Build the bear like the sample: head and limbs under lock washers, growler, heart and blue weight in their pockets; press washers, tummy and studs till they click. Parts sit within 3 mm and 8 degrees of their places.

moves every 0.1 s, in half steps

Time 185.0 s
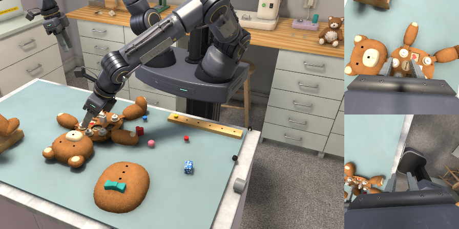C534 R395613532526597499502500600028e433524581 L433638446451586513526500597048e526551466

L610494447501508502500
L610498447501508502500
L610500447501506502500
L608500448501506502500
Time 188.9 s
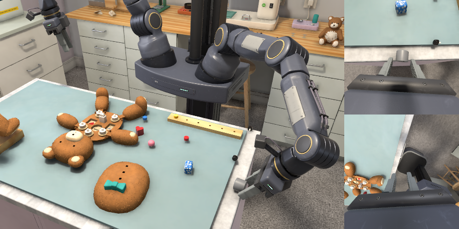C534 R395613532526597500502500600028e433524581 L546654389451583528549500587048e578584449

L499498503500500500460
L499498503500500500460
L501498502500500500460
L501498502
L501498502500500500460
L499498503500500500467
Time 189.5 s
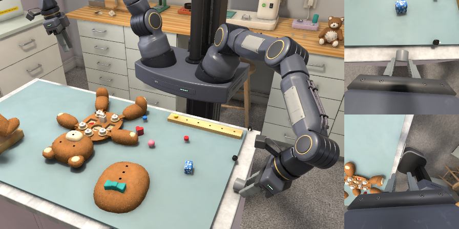C534 R395613532526597500502500600028e433524581 L546654389451583528549500587032e578584449

L499494503
L497468503500502500500
L492442508497504497500
L467436525491514489500
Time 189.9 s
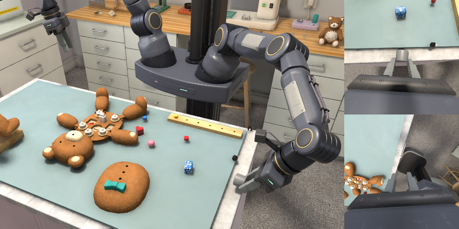C534 R395613532526597500502500600028e433524581 L545648389452583528550500586032e577580449

L440444543484524478500
L419462556479534470500
L409480562473538468500
L401488564470540469500
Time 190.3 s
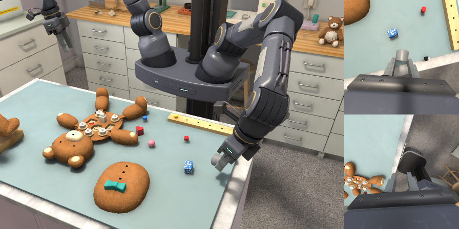C534 R395613532526597500502500600028e433524581 L528640400476594522569500572032e569559456

L405490562469540472500
L402490561466540475500
L399488560464540476500
L399486558461540480500
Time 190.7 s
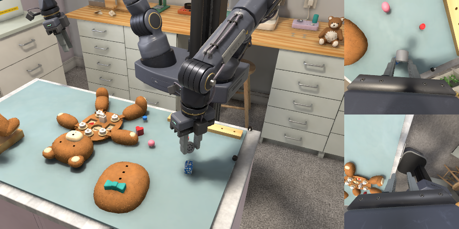C534 R395613532526597500502500600028e433524581 L507638412499600501587500549032e556545464

L396486557461540484500
L396486557460540487500
L395486555459540489500
L393486556457540492500
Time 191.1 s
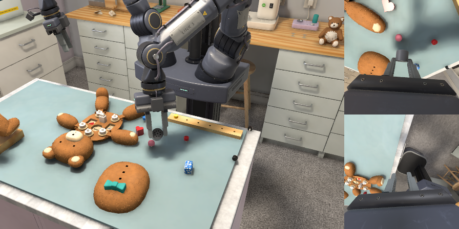C534 R395613532526597500502500600028e433524581 L484635424506595470598500520032e540538473

L393484556457540496500
L391482557459540500500
L388482558458542503500
L386482559457540505500
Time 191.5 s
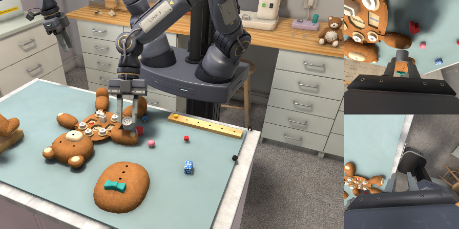C534 R395613532526597500502500600028e433524581 L460632436494581442599500490032e524536484

L386486559456540510500
L393504556462538512500
L414526547468532511500e426536531
L445542530480520509500
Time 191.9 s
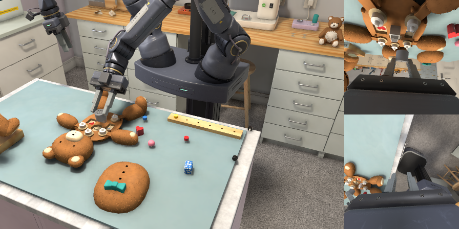C534 R395613532526597499502500600028e433524581 L437633448471561426593500464032e507540494

L474548515489510505500
L495530504
hold
hold
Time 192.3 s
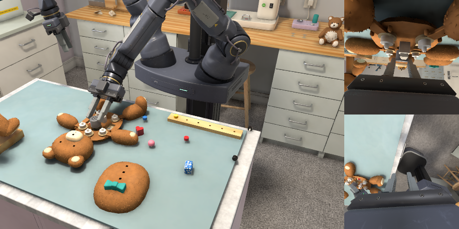C534 R395613532526597499502500600028e433524581 L433640450467556424591500459032e501545494

hold
L502498499
hold
L504502498
L504510498
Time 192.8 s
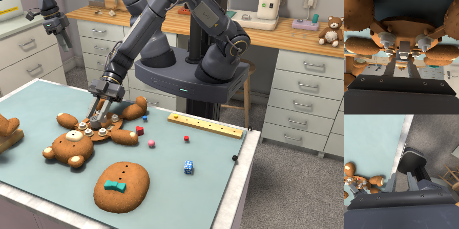C534 R395613532526597499502500600028e433524581 L433640450467556424591500460032e501545494

L504514498
L504514498
L504512498
L503512501
